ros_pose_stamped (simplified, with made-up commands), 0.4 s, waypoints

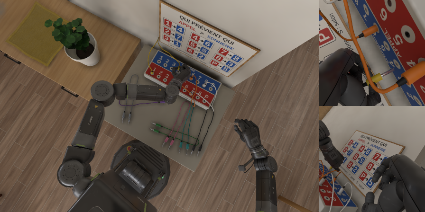R 611 -173 197, 33 72 -60, 25 55 80, 10, tips 17 29 106, 18 65 108, 6 43 74, -10 41 66, -21 39 60. L 691 223 119, 53 75 -39, -75 63 19, 2, tips 19 -35 106, 18 -58 107, 6 -45 62, -10 -44 56, -22 -42 51. Base. Camera 339 71 1050, 12 10 -99, 64 -77 0
right_pose: {position: {x: 0.6112, y: -0.1728, z: 0.1967}, orientation: {x: 0.190, y: 0.875, z: 0.435, w: 0.097}}
right_gripper: {position: 0.0104}
right_thumb: {thumb_x: 0.0173, thumb_y: 0.0286, thumb_z: 0.1061}
right_index: {index_x: 0.0177, index_y: 0.0649, index_z: 0.1079}
right_middle: {middle_x: 0.0058, middle_y: 0.0431, middle_z: 0.0741}
right_ring: {ring_x: -0.0100, ring_y: 0.0407, ring_z: 0.0656}
right_little: {little_x: -0.0210, little_y: 0.0393, little_z: 0.0596}
left_pose: {position: {x: 0.6912, y: 0.2228, z: 0.1188}, orientation: {x: -0.304, y: 0.778, z: 0.304, w: 0.459}}
left_gripper: {position: 0.0019}
left_thumb: {thumb_x: 0.0186, thumb_y: -0.0347, thumb_z: 0.1056}
left_index: {index_x: 0.0184, index_y: -0.0578, index_z: 0.1074}
left_middle: {middle_x: 0.0064, middle_y: -0.0453, middle_z: 0.0623}
left_ring: {ring_x: -0.0101, ring_y: -0.0435, ring_z: 0.0557}
left_little: {little_x: -0.0224, little_y: -0.0416, little_z: 0.0508}
base: {forward: 0.0000, left: 0.0000, turn_left: 0.000}

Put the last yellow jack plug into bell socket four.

right_pose: {position: {x: 0.6112, y: -0.1729, z: 0.1969}, orientation: {x: 0.190, y: 0.875, z: 0.435, w: 0.097}}
right_gripper: {position: 0.0106}
right_thumb: {thumb_x: 0.0173, thumb_y: 0.0286, thumb_z: 0.1060}
right_index: {index_x: 0.0169, index_y: 0.0648, index_z: 0.1078}
right_middle: {middle_x: 0.0057, middle_y: 0.0432, middle_z: 0.0743}
right_ring: {ring_x: -0.0100, ring_y: 0.0410, ring_z: 0.0653}
right_little: {little_x: -0.0215, little_y: 0.0393, little_z: 0.0591}
left_pose: {position: {x: 0.6915, y: 0.2210, z: 0.1171}, orientation: {x: -0.317, y: 0.774, z: 0.286, w: 0.468}}
left_gripper: {position: 0.0000}
left_thumb: {thumb_x: 0.0197, thumb_y: -0.0446, thumb_z: 0.1009}
left_index: {index_x: 0.0207, index_y: -0.0467, index_z: 0.1006}
left_middle: {middle_x: 0.0064, middle_y: -0.0452, middle_z: 0.0624}
left_ring: {ring_x: -0.0102, ring_y: -0.0432, ring_z: 0.0553}
left_little: {little_x: -0.0214, little_y: -0.0418, little_z: 0.0504}
base: {forward: 0.0001, left: -0.0001, turn_left: 0.000}
